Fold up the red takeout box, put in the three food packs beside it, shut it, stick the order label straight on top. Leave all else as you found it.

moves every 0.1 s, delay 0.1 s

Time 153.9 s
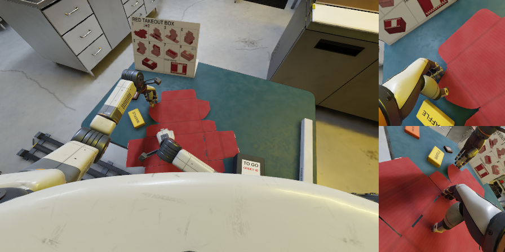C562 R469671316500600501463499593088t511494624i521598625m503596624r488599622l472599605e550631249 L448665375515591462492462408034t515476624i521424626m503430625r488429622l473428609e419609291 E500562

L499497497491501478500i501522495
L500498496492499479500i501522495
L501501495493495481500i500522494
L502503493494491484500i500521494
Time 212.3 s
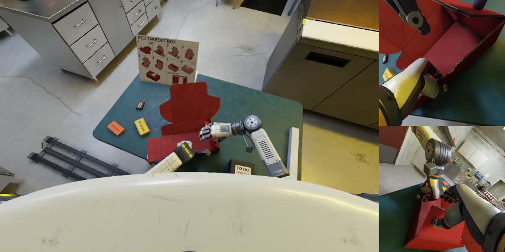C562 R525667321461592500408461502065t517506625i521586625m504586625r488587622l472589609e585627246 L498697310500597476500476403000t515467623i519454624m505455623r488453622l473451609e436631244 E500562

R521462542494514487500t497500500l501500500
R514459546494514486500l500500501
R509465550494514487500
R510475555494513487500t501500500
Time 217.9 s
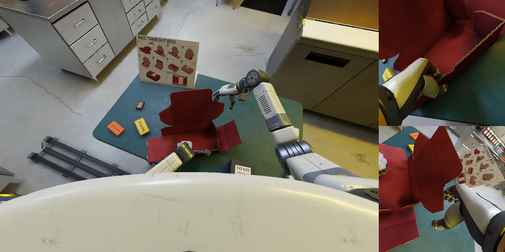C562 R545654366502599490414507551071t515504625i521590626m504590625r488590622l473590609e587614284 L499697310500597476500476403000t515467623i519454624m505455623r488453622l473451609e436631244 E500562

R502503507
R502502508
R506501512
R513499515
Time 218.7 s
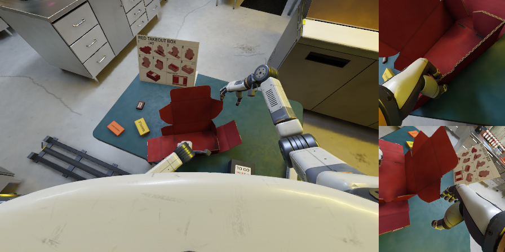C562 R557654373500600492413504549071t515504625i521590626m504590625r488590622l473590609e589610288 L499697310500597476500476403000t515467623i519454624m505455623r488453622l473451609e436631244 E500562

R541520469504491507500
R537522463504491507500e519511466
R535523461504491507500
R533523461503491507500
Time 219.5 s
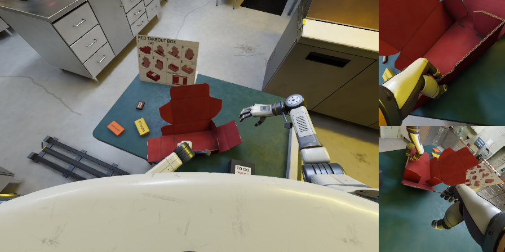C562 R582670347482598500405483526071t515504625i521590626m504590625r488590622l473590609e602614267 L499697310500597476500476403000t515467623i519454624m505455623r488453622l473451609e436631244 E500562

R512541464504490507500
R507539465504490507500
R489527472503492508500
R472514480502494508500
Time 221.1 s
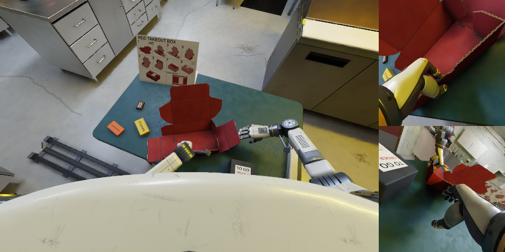C562 R578686329466594503406466509071t515504625i521590626m504590625r488590622l473590609e607614259 L499697310500597476500476403000t515467623i519454624m505455623r488453622l473451609e436631244 E500562

Re517484507
Re515484507
R504496499499505500500t500511500i500489500m500488500r500489500l500489500e518484497
R511486496499512499500e524481480
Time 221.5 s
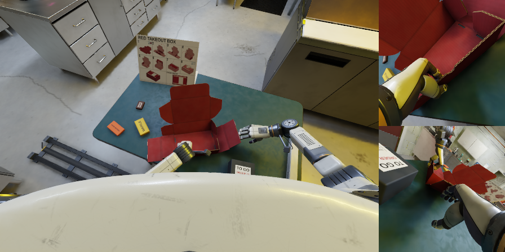C562 R578686329466594503406466509071t515504625i521590626m504590625r488590622l473590609e613608261 L499697310500597476500476403000t515467623i519454624m505455623r488453622l473451609e436631244 E500562

R511477493498518498500t500511500i500489500m500488500r500488500l500490500e529477466
R503468492498521498500t500510500i500488500m500488500r500488500l500490500
R493464492497522498500t500510500i500488500m500489500r500489500l500495500
R488463493497521498500t500510500i500494500m500495500r500494500l500496500
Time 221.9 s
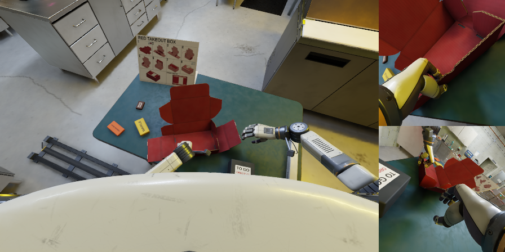C562 R580675326471595508411470535037t515520625i521572626m504571625r488572622l473573610e626596248 L498697310500597476500476403000t515467623i519454624m505455623r488453622l473451609e436631244 E500562

R485467494498521498500t500504500i500496500m500496500r500496500l500496500
R482473493498521498500t500504500
R481481493498518498500t501505499i500494499m500497500l500497500
R485489495499513499500t500501500i500499500m500499500
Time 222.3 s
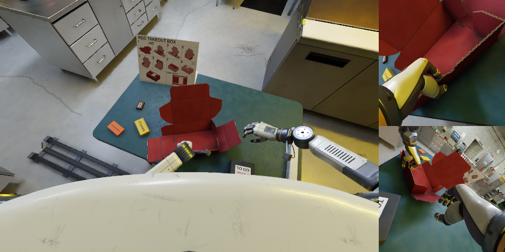C562 R575665323477596512421474556028t515525625i521568626m504567625r488568622l473570610e633586242 L499697310500597476500476403000t515467623i519454624m505455623r488453622l473451609e436631244 E500562

R489496498499509500500t500501500
R491500499499507500500t500499500i500502500m500501500
R491500498499506500500e505488509
R492501498499506499500e505487512
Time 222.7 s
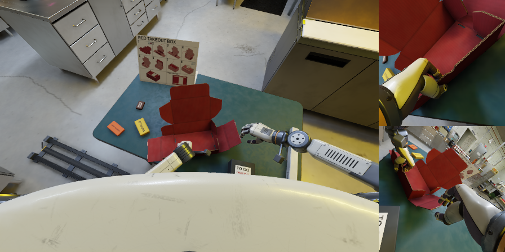C562 R570663321479597513428475565025t515527624i521567625m504567625r488568622l473570609e636579243 L499697310500597476500476403000t515467623i519454624m505455623r488453622l473451609e436631244 E500562

R493501498499506498500e504487514
R488500497499505500500e502494508
R485499496499505501500e497508494
R484500496499507501500e492523480
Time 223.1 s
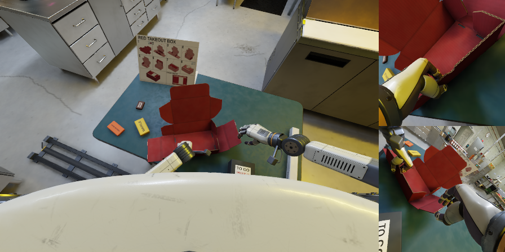C562 R565662319481597514433476571026t515526624i521567625m504568625r488568622l473570609e637576246 L499697310500597476500476403000t515467623i519454624m505455623r488453622l473451609e436631243 E500562

R487502496499509499500e488530472
R488503497499509499500
R487502497499509498500
R478503495499512498500
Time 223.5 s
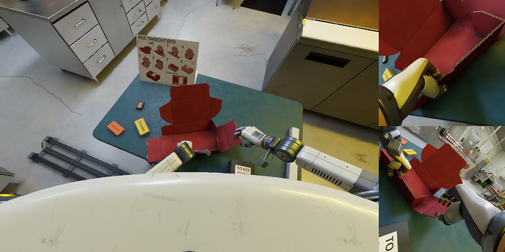C562 R561663318483597515440478577026t515526624i521567625m504568625r488568622l473570609e634584239 L499697310500597476500476403000t515467623i519454624m505455623r488453622l473451609e436631244 E500562

R470504491498517498500
R465506489498521498500
R465508490498522497500
R466514491498522497500
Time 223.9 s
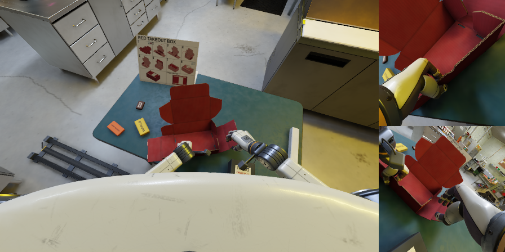C562 R550664314489598516459481589026t515526624i521567625m504568625r488568622l473570609e618604223 L499697310500597476500476403000t515467623i519454624m505455623r488453622l473451609e436631244 E500562

R467519493497522497500
R470525495497521497500
R472525496498520497500e423520480
R481519498499514498500
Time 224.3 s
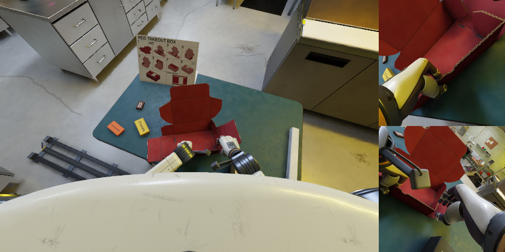C562 R538671311497599514485486598026t515526624i521567625m504568625r488568622l473570609e586620209 L499697310500597476500476403000t515467623i519454624m505455623r488453622l473451609e436631244 E500562

hold
hold
hold
hold
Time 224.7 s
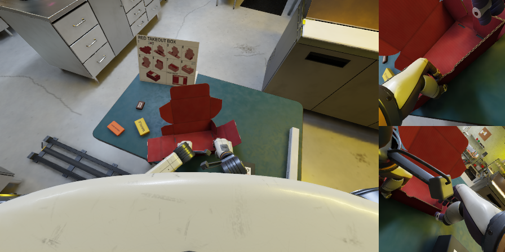C562 R535675310499599514494486599026t515526624i521567625m504568625r488568622l473570609e573623205 L499697310500597476500476403000t515467623i519454624m505455623r488453622l473451609e436631244 E500562

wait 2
R500500501
hold
R500500501
hold
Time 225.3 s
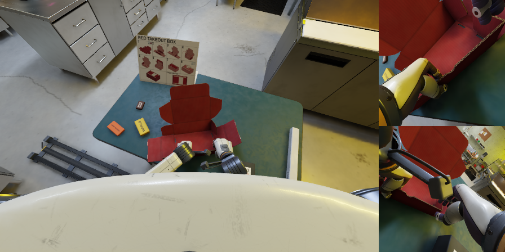C562 R534675310499599514494486599026t515526624i521567625m504568625r488568622l473570609e573623205 L499697310500597476500476403000t515467623i519454624m505455623r488453622l473451609e436631244 E500562

hold
Rt500502500i500505500m500505500r500508500l501510500
Rr501512502l501511499
Rt500502500r501512502l502511499
Rr500512501l502511498
Rr499512500l501511498
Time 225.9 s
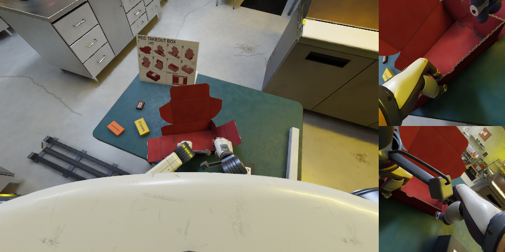C562 R534675310499599514494486599029t515528624i521572625m504572625r488578624l474580609e573623205 L499697310500597476500476403000t515467623i519454624m505455623r488453622l473451609e436631244 E500562

Rr498512500l500509498
Rr498512499l499507498
Rr499512498l499505499
Rr499512498
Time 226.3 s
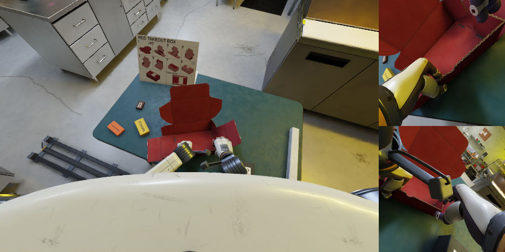C562 R534675310499599514494486599029t515529624i521572625m504573625r487593624l474592607e573623205 L499697310500597476500476403000t515467623i519454624m505455623r488453622l473451609e436631244 E500562

Rr499512497l500503499
Rr499512497l500503499
Rr499512496l500503499
Rr499512495
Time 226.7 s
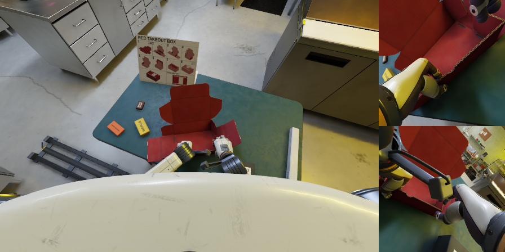C562 R534675310499599514494486599029t515529624i521572625m504573625r485610620l474597605e573623205 L499697310500597476500476403000t515467623i519454624m505455623r488453622l473451609e436631244 E500562

Rr500510496l499504498
Rr500511494l496509495
Rr499511494
Rr499511493l497508496
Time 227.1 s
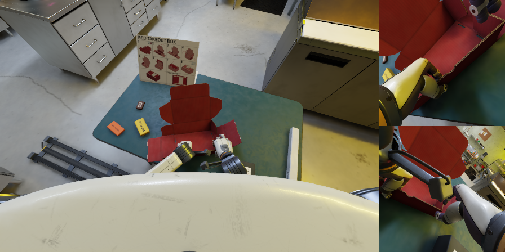C562 R534675310499599514494486599029t515529624i521572625m504573625r485622615l472602603e573623205 L499697310500597476500476403000t515467623i519454624m505455623r488453622l473451609e436631244 E500562

Rr499510493
Rr499510492l499503498
Rr499509492l499502498
Rr499507493
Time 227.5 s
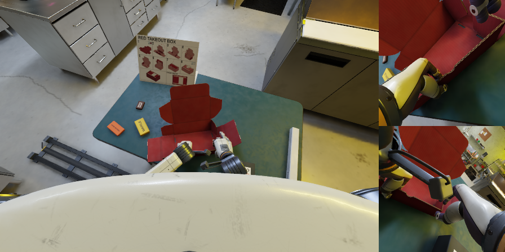C562 R534675310499599514494486599029t515529624i521572625m504573625r483637605l469610599e573623205 L499697310500597476500476403000t515467623i519454624m505455623r488453622l473451609e436631244 E500562

Rr499505495l500502499
Rl501500501
Rl501500500
Rr500502499
